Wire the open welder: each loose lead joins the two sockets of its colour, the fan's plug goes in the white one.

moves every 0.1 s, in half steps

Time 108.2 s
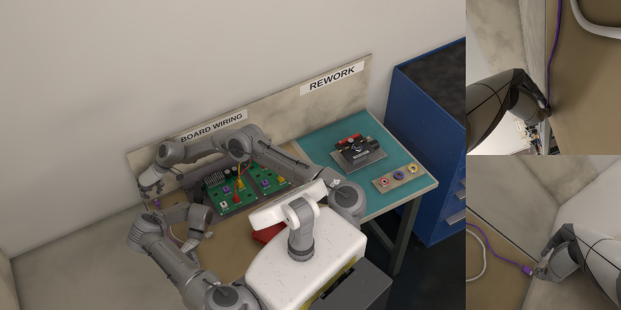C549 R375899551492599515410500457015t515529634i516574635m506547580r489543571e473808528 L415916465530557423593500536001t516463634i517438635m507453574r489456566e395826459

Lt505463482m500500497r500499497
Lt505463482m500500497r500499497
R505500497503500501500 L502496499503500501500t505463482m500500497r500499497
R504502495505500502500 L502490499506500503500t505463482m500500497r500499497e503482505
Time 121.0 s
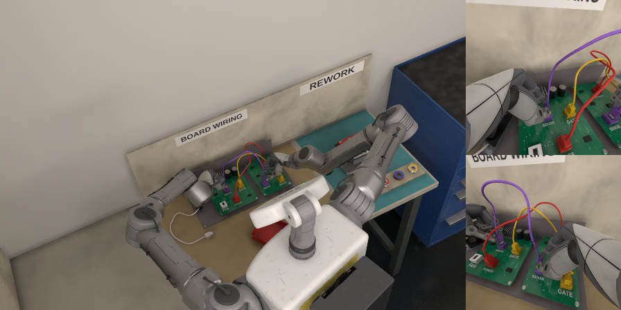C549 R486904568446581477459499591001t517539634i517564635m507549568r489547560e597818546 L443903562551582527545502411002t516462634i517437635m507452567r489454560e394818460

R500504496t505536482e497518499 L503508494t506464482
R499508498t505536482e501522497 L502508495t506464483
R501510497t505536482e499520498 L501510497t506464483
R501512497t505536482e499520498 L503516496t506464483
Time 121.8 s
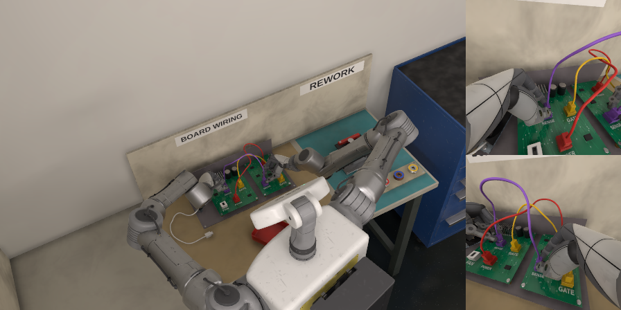C549 R486907568446581477459498591001t517539634i518564635m507549568r489547560e598823545 L443905562551581528545502411002t517462634i517437635m507452567r489454560e395820460

Rt505536482 Lt506464483
Rt505536482 Lt506464483
R499502498t505536482 L503516496t506464483
R499506498t505536482 L503520496t506464483
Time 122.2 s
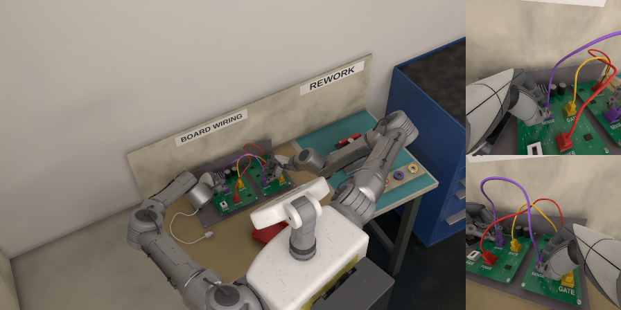C549 R486907568446581477459498591001t517539634i518564635m507549568r489547560e598823545 L443905562551581528545502411002t517462633i517437635m507452567r489454560e395820460

R498510496t505536482e501516497 L503524496t504464482i507535480
R498514496t505536482e500524496 L503528496t504464482
R496518497t505536482e498524496 L504530498t504464483
R496520497t505536482 L502524499t504464483
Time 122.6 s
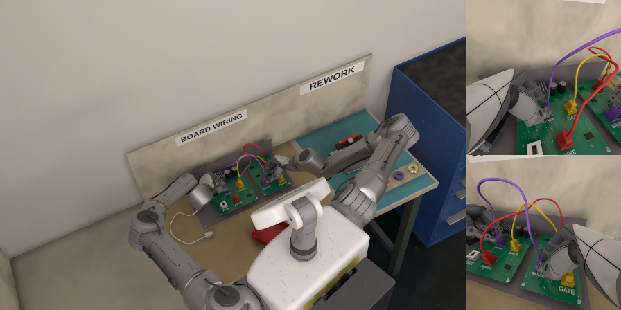C549 R486907568446581478459498591001t517539633i518564635m507549568r489547560e598825544 L443907561551581528545503411002t516462633i518438635m507452567r489454560e395822460

R496522497t505536482 L504526498t504464483
Rt505536482 Lt504464483i506535481
Rt505536482 Lt504464483
Rt505536482 Lt504464483
Rt505536482 Lt504464483
Rt505536482 Lt504464483
R499512498t505536482 L502514499t504464483
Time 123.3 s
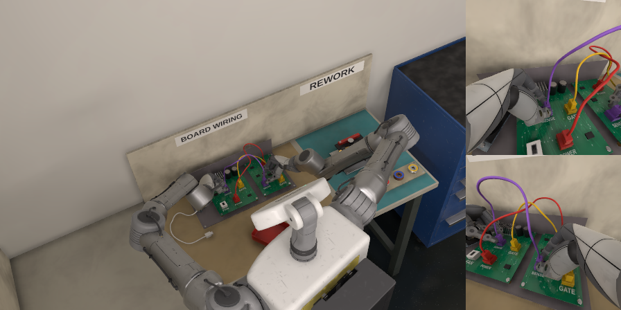C549 R486908568446581478459498591001t517539633i518564635m507549568r489547560e598826544 L443907561551581528545502411002t516462633i518437635m507452567r489454560e396822460

R499506498t505536482 L502508499t504464483
R499500498t505536482 L501500497t504464483
R501492497t505536482 L500494496t504464482
R501490497t505537482 L500494496t504464482
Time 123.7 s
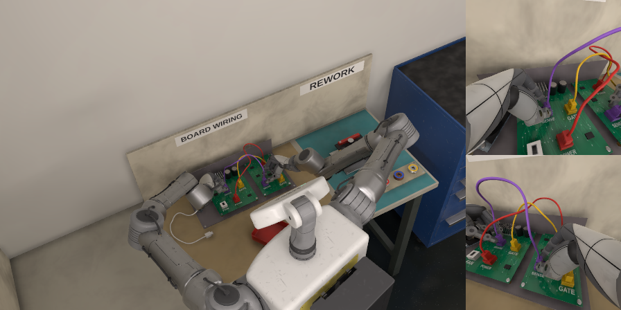C549 R486907568446581477459499591001t517539634i518564635m507549568r489547560e599825544 L443907561551582527545502411002t516463634i518438635m507452567r489454560e395821460

R501492497500500500500t505537482 L500494496t504464482
Rt505537482 Lt504463482
Rt505537481i507463480 Lt505463482
Rt505537481 Lt505463482
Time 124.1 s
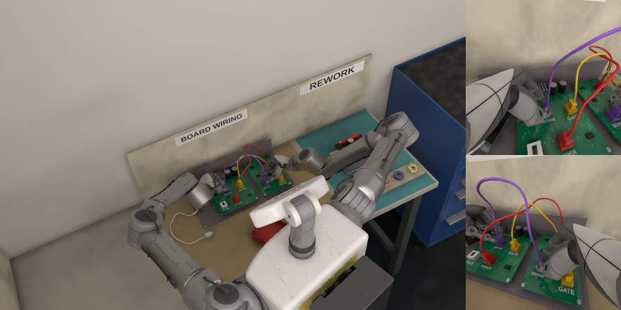C549 R486907568446581477459499591001t517539634i517564635m507549568r489547560e599824544 L443907562551582527545502411002t516463634i518438635m507452567r489454560e395821459

R501498497t505537481 L500498496t505463482
R501504497t504537481 L500504496t504466485i506531484
R501504497t504531486i506469485m500500501r500499501 L500506496t501484495i502515495
Rt501513495i502486494m500500502r500498505 Lt500501500i501500500
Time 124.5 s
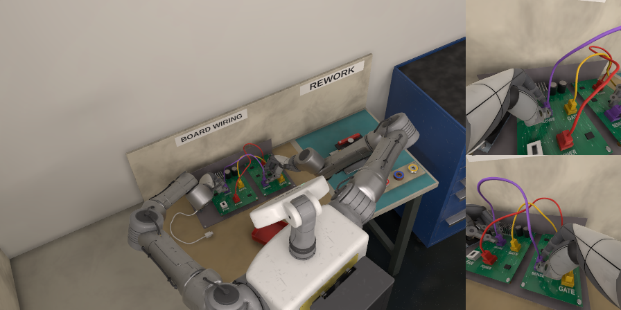C549 R486907568446581477459499591001t517539634i517564635m507548568r489546561e599825544 L443907561551581528545502411003t516464634i517437635m507452567r489454560e395822460

Rt499494500i500504500m500497508r500497510 Li501500500
Rt498490500i499508500m500499507 Lt500501500i500500499
Rt498489501i499509501m500500506r500499507 Li499500500
Rm500500505r500500505 Lt500501500i500499500
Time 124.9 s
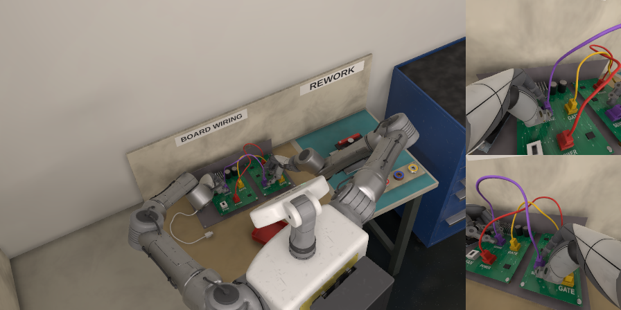C549 R486908568446581477459499591015t515529634i516573636m507547576r489544571e599825544 L443908562551582527545502411006t516466634i518435635m507452567r489454560e395822460

Rt500498500i500502500m500500506 Lt499505499i499494500m500500502r500501502
Rt500501500i500499500m500501506 Lt499507500i499491500
Rm500501505 Lt499505500i499493500m500500506r500501507
Li499497500m500501509r500502507
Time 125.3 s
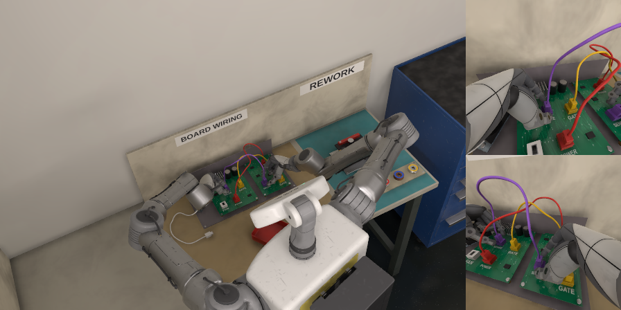C549 R486908568446581477459499591016t515528634i516573636m507547583r489544573e599825544 L443908562550582527545502411016t515472634i517427635m507452572r489455565e395822460

Rr500499501 L500500496r500502511
Rm499500501 L500500496t500499500m500499504r500501510
Rr499499500 Lm500500502r500500508
Rm499500500 Lm500500502
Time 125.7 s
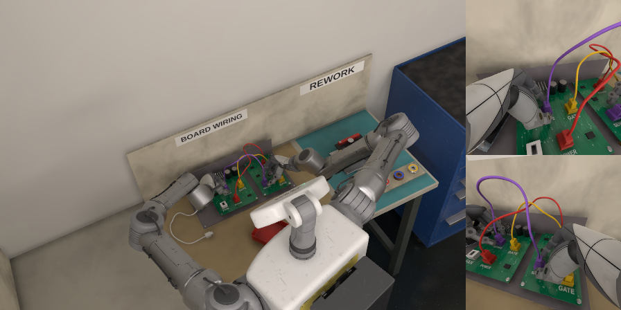C549 R486908568446581477459499591015t515528634i516573636m506547584r489543573e599825544 L444908562550582528545502411015t515471634i516427635m507452578r489457576e395823460

Rr499500499 Lr500499502
Rm500500499e505520493 Lm500500502
Rm500500498e514536484 Lr499498500
Rr501500500e518548477
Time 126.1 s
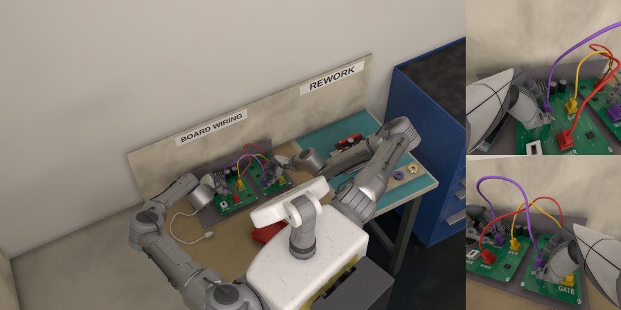C549 R486908568446581477459499591015t515528634i517572636m506547583r489543572e600828542 L444908562550582528545503411015t515471634i516427635m507453580r489456577e395823459

Rm501500497e517550476 Lr500499499
Rr501501500e516552474 Lr500501499
R499500498m500500497e515556472 Lr500501498
Re513560468 Lr500501498
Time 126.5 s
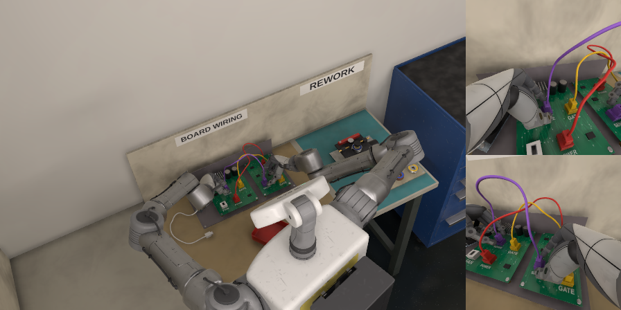C549 R486908568446581477459499591015t515528634i516572636m507548580r490544571e604838536 L443908562550582528545503411015t515471634i516427635m507453580r489456575e395823459

Rm500499499e510560468 Lr501501497
Re507564465 Lr501501497
Rr499500501e504570460 Lr501500497
Re497574456 Lr500500497
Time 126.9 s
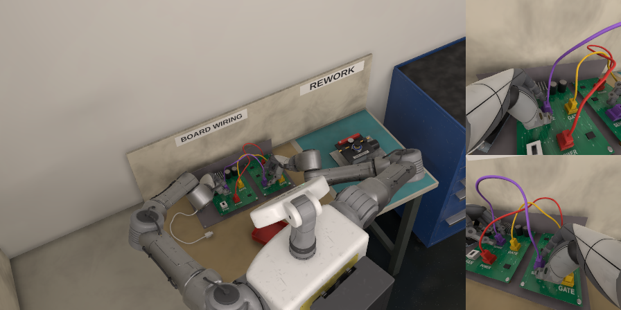C549 R486908568446581477459499591015t515528634i516572636m507547579r489544571e606851529 L443908562550582527545502411015t515471634i516427635m507453580r490457571e395822460

Re490580451
Rm500500501e483586446
Re475590443
R502496499r500499501e480562461 L497496495
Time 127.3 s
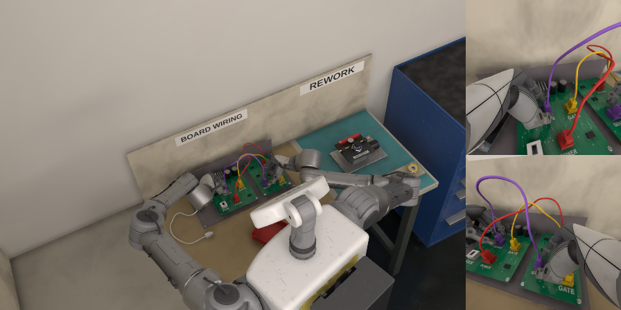C549 R486908568446581477459499591015t515528634i516572636m507547580r489544571e604869517 L443908561550582527545502411015t515471634i516427635m507453580r489457570e395822460

R504490500e493520486 L494490492r500500501
R509476500 L487474489
R514458502m499500500 L482458482
R516442501 L480442474r500500501
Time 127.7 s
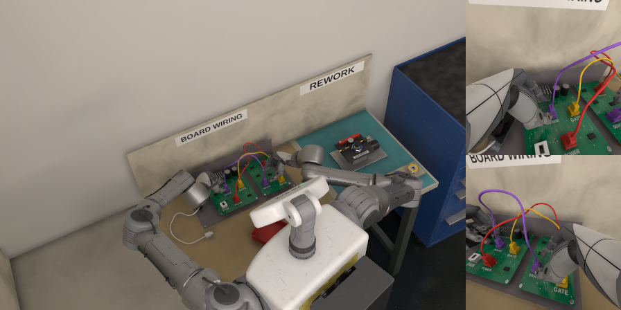C549 R489902569446581477459499591015t515528634i516572636m506547580r489543572e605869516 L440901559550582528545502411015t515471634i516427635m507453580r489457571e392818458

R518426500500498500500r500500499 L477426469501498497500
R515414494 L477416465
R511406492500498500500 L477406460501498497500
R509404491 L478404457501496497500
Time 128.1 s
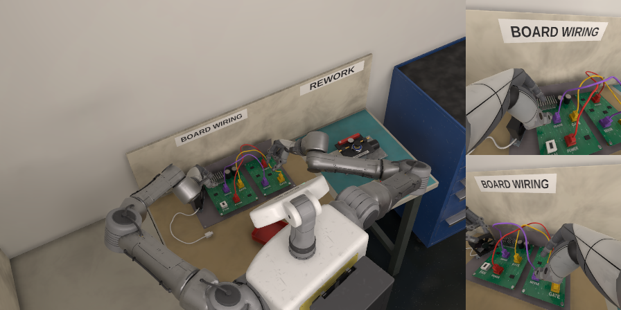C549 R492883568446581476458499591015t515528634i516572636m506547580r489543571e610857520 L434883552551581530548502412015t515471634i516427635m507453580r489457571e383805449

R506404490500496500500e519414537 L478404457501496497500e474422459
R506404490m501500500e519406535 L479404459501498497500
R509404491 L479404459501498497500
R510404488500498500500 L476404458500496496500
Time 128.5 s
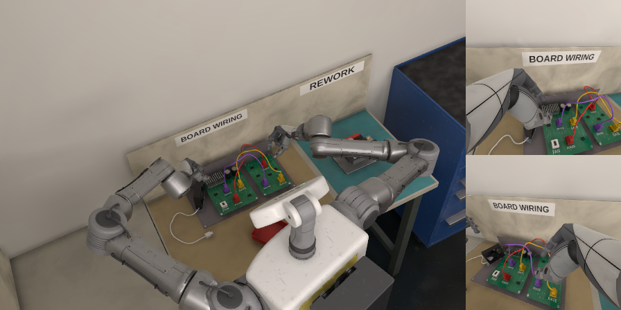C549 R493862566447581476457499590015t515528634i516572636m507547580r489543571e615839527 L429862544551580532550503414015t515471634i516427635m507453580r489457571e378789439

R510408488500496500500 L475408457
R510422488499496498500 L471422450501496497500
R510442486499496498500 L468442442501496497500
R514470484500496500500 L459470431501496497500
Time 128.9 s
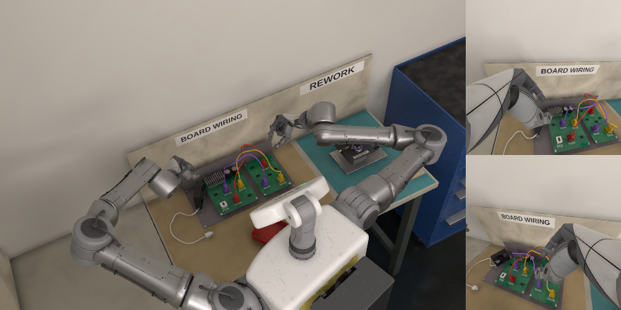C549 R496847564448581474454499589015t515528634i516572636m507547580r489543571e618824528 L422847533551578535553502415015t515471634i516427635m507453580r489457571e374777425

R516494483500496500500 L452496421502494495500
R517510480500496500500 L449512416502492495500e472506416
R518518479500496500500 L448522412500492496500
R520522478500496500500 L447524411500492496500
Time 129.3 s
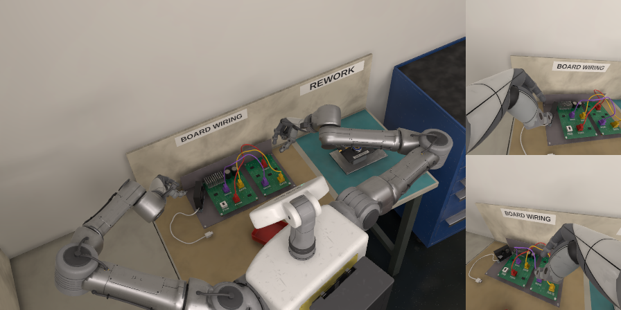C549 R500850560449581472452499588015t515528634i516572636m507547580r489543571e622826524 L410850515552576539559501419015t515471634i516427635m507453580r489457571e367778405

R518522479500494500500 L447526411503492496500
R517524480 L448528414503494496500
R515528481501496497500 L453534419500494496500
R516534483501496497500 L458542427500494496500
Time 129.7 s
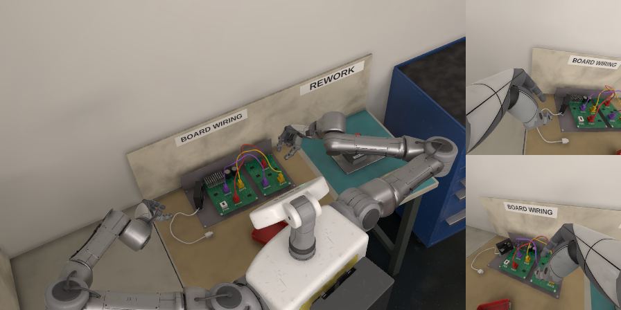C549 R503856556450582471449499586015t515528634i516572636m507547580r489543571e625829519 L399857498552574543563501423015t515471634i516427635m507453580r489457571e364782384

R515538485500496500500 L463552438501494497500e498526449
R511540487 L467558445501494497500
R511544487500498500500 L470562448501496497500
R511546487499496498500 L471564450501496497500
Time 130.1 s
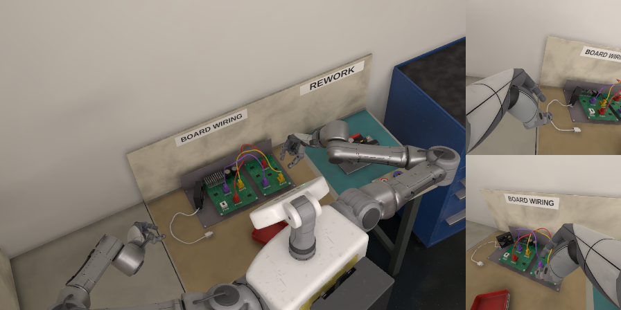C549 R506866554451582470447499585015t515528634i516572636m507547580r489543571e627835514 L392870486552572546566500425015t515471634i516427635m507453580r489457571e364790373

R511546487 L470566448501494497500
R510544488500498500500 L470564450501494497500
R511544487500498500500 L470564450502496499500
R512542489 L473558453502496499500
